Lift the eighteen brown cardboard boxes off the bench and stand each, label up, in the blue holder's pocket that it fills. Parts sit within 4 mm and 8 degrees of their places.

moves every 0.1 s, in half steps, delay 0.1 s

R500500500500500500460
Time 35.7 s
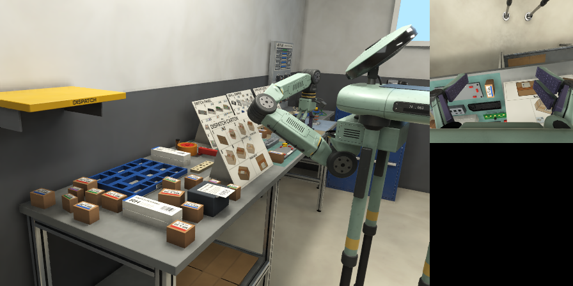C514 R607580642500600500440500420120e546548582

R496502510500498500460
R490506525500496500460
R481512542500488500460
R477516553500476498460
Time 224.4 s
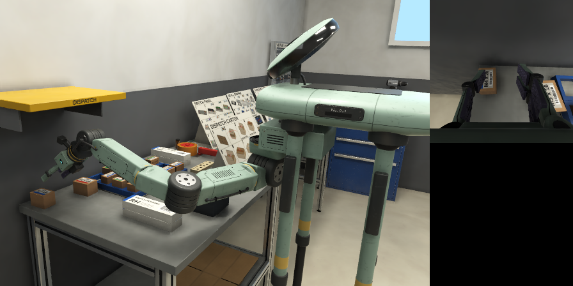C514 R355607533432564535546500589063e476592477

R479506476
R493500491
R498498500500498500500
hold
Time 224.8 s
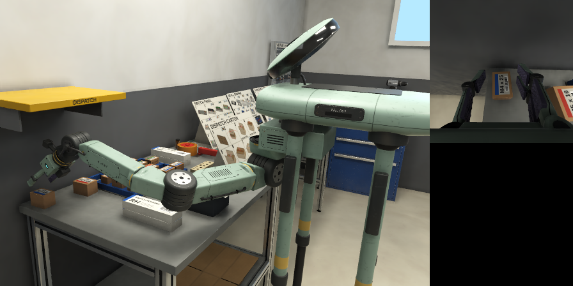C514 R351608528432564535546500589063e475593478

hold
R502512500498496500500
R502526500500494500500
R502542502500494500500
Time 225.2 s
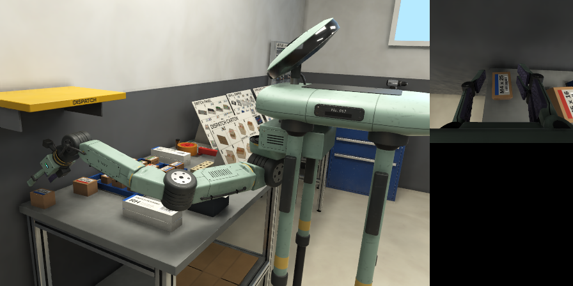C514 R351609528431564533543500590063e476593478

R500548502500494500500
R500540500
R502530500500500500476
R500516500
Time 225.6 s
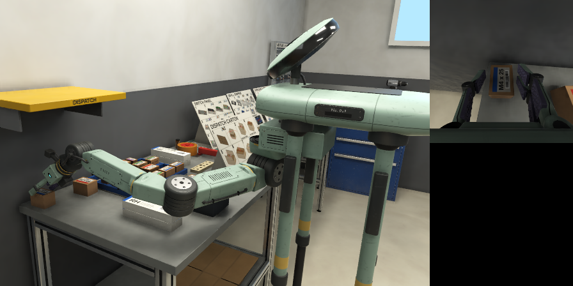C514 R351618529430564531540500591063e477597477

R500508500
R500502500
hold
hold
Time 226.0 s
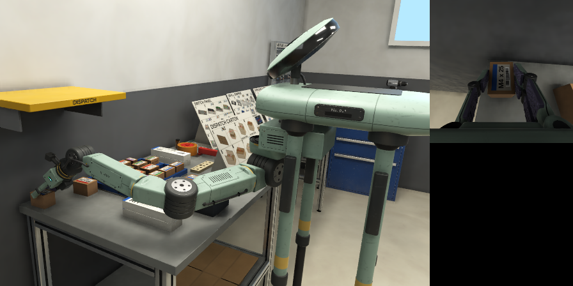C514 R351620529430564531541500591048e477598477

hold
hold
R500484500
R500464500
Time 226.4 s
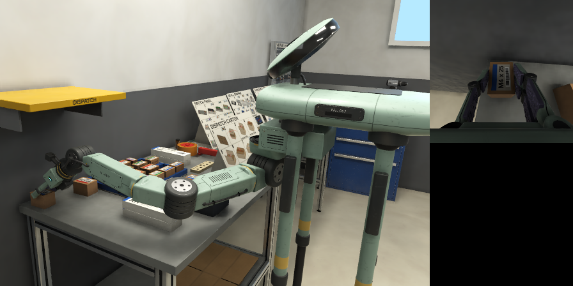C514 R351619529430564531541500591047e477598477

R502436502
R503424505
R510432516502506500500
R512452524504516501500
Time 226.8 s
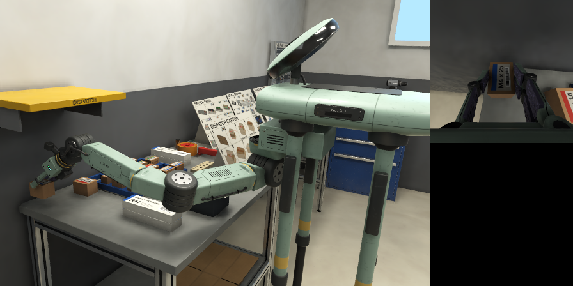C514 R352607529430564532541500591047e476590478

R509472522506526503500
R504486513505534505500
R499494504507538507500
R496494501507538507500
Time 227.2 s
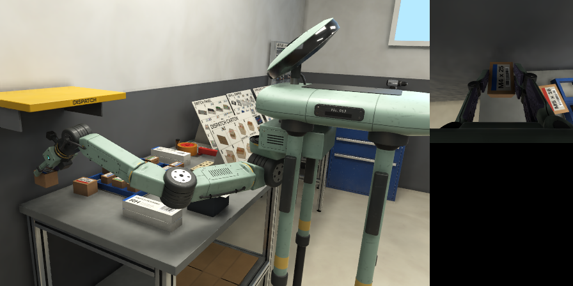C514 R354601533437561548559498581047e474593480

R495496503507536507500
R500496512505534509500
R513496532502532511500
R528494555499530508500
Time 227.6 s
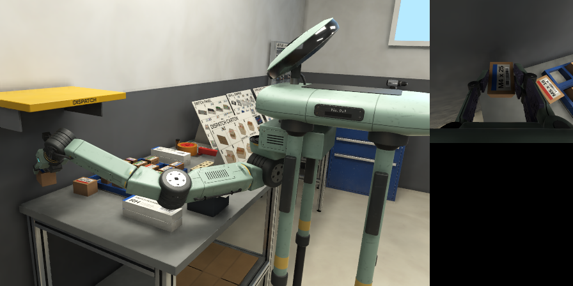C514 R353600535449555566579499562047e470595486

R542494565497534504500
R553496563498536500500
R554498555501538496500
R551500549503538494500
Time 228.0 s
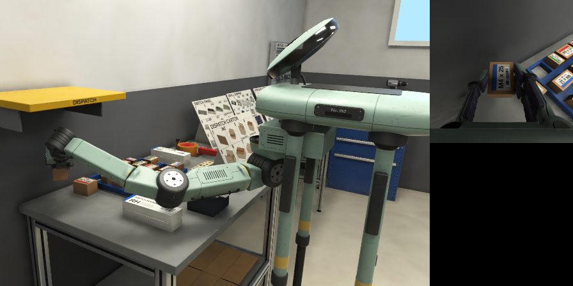C514 R363600548466555576592501540047e468596490

R548500544505536495500
R546500542505536497500
R546500542507538497500
R544502543506536499500
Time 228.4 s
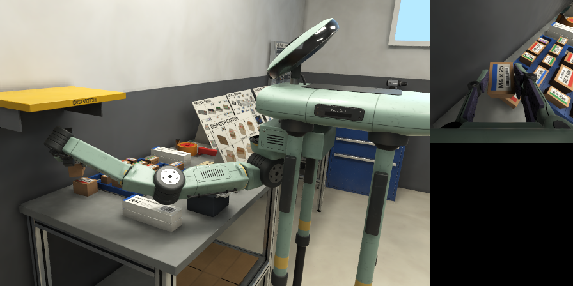C514 R373600558490553584599498513047e464595497

R541502545508536499500
R543500547510538500500
R542500553510536502500
R540502557510534504500
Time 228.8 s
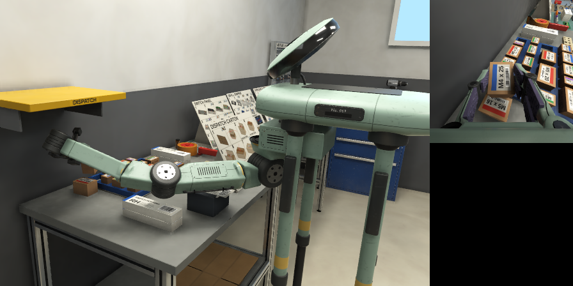C514 R382600568514547587599497486047e460595507

R541500563512534504500
R542500569513534506500
R542500582513532508500
R540500591513530510500
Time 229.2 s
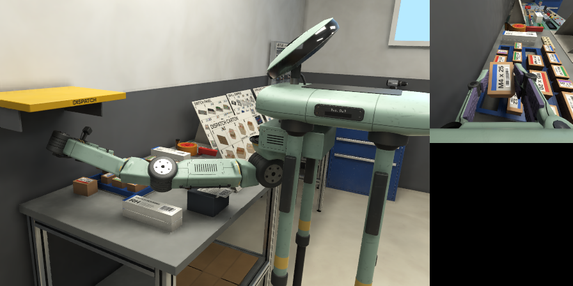C514 R391600582534541585592504461047e458595519

R539498599512526512500
R536498603510520512500
R532496604508512511500
R526494601504504511500
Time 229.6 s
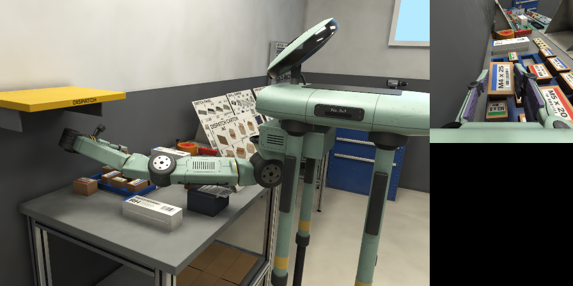C514 R399600604545538581583515446047e457596531

R525494599500498510500
R524494589495496507500
R524492563485496504500
R525492534476498500500
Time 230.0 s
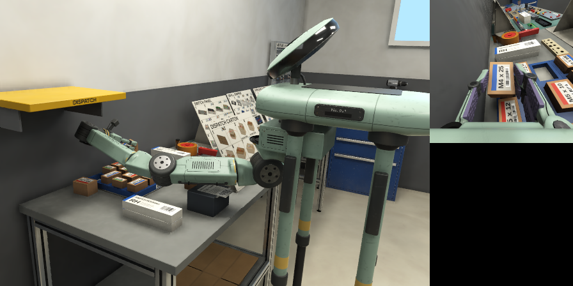C514 R405599624543542580582519446047e457597536

R526496514468500495500
R528504513467500493500
R523512532470492497500
R516516549478484500500
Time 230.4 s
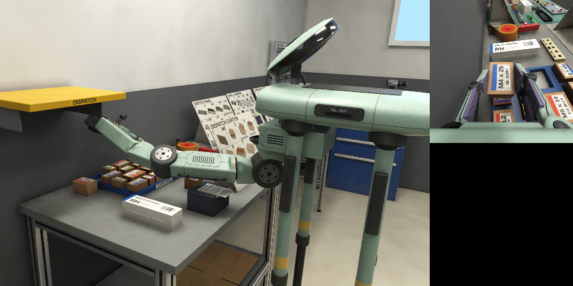C514 R411599629544558569583504444047e457590540

R513518547486486502500
R509520532494492501500
R504512513
R500504502
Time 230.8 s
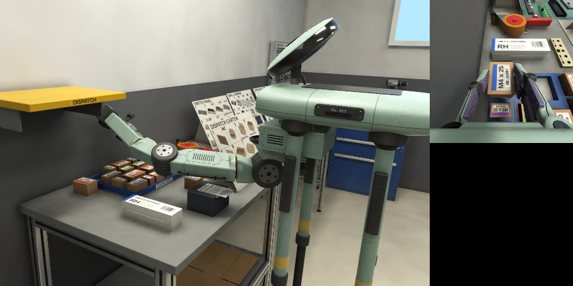C514 R413603637538564567587500451047e457591542

hold
hold
R500518500
R500534500
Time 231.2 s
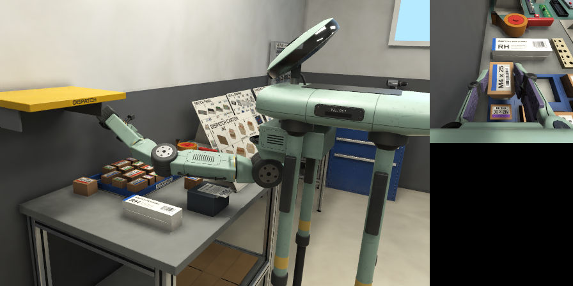C514 R413604637538564567587500451047e457592542

R500540498
R500536498
R500534500
R500528500
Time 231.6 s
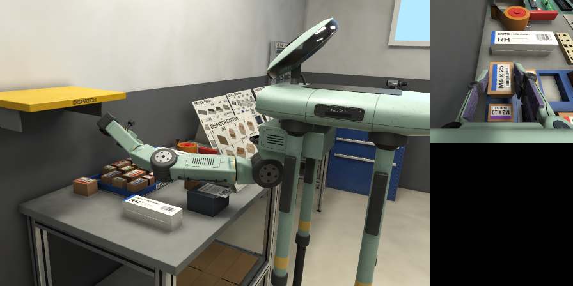C514 R413612637538564567587500451047e457597540

R500528500
R500526500
R500516500
hold
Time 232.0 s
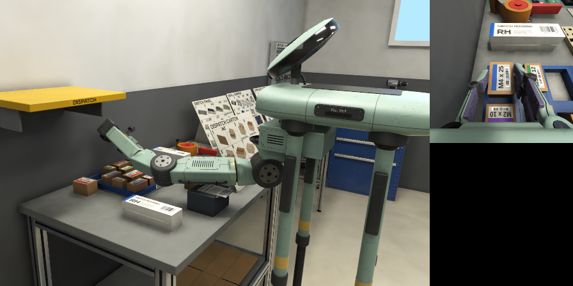C514 R413618637538564567587500451047e457600539

hold
R500500500500500500510
R500500500500500500509
hold
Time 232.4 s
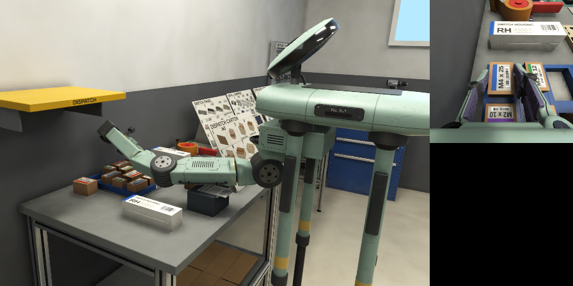C514 R413618637538564567587500451052e457600539

hold
R500488500
R500462498
R509442491498498502506
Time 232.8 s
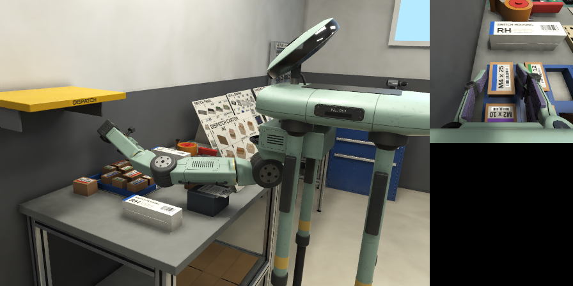C514 R413617637538564567587500451057e457598539

R526438476493492503500
R540452462489484506500
R548468455483478507500
R549482457479474507500
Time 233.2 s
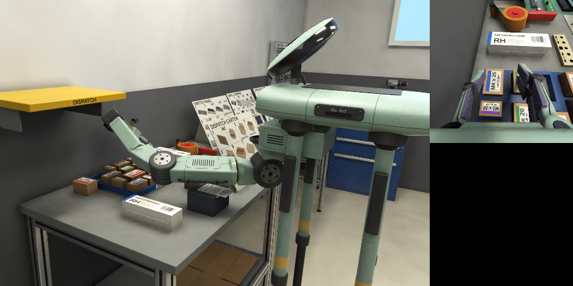C514 R419605631529569566591501459063e457595525

R544492463477472506500
R540496464477472506500
R538498464477472504500
R536498465475472504500
